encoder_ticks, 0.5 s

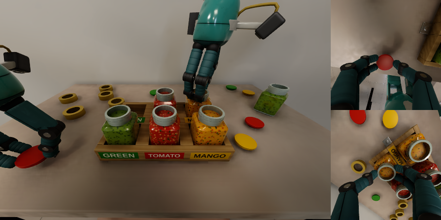R joints 100 50 -86 107 94 -75 -68, 427 -79 88, 4 3 -100, -82 57 -2, 34, tips 0 -26 144, 12 25 146, -12 25 146. L joints 92 74 -94 138 -97 70 0, 301 208 41, 0 1 -100, 11 -99 -1, 31, tips 0 24 145, 12 -24 146, -12 -25 146. Torso joints 481. Base. Head 0 35. Camera 196 0 193, 82 0 -57, 0 -100 0
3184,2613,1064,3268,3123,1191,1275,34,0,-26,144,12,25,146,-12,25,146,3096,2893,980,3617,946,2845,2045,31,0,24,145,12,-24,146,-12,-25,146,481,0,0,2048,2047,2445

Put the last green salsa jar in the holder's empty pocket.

3194,2620,1074,3269,3138,1179,1262,62,0,-40,145,12,40,146,-12,39,146,3218,2795,1045,3528,1112,2910,1927,17,0,14,142,12,-17,145,-12,-16,144,481,0,0,2048,2047,2444
